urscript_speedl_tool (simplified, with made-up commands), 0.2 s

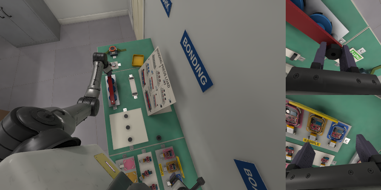R 200 729 -229, 16 98 9, 71 -5 -70, 94. L -278 769 490, 0 100 0, -73 0 69, 32. Base. Head 41 69. Camera 846, 0 93 36, 100 0 0

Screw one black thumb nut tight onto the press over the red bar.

right: speedl(in_tool([0.000, 0.000, 0.000, 0.00, 0.00, 0.00]), a=5)
right: rq_move(0)
left: speedl(in_tool([0.000, 0.000, 0.000, 0.00, 0.01, 2.02]), a=5)
left: rq_move(183)
set_base([0.000, 0.000, 0.00])
set_head([0.00, 0.00])
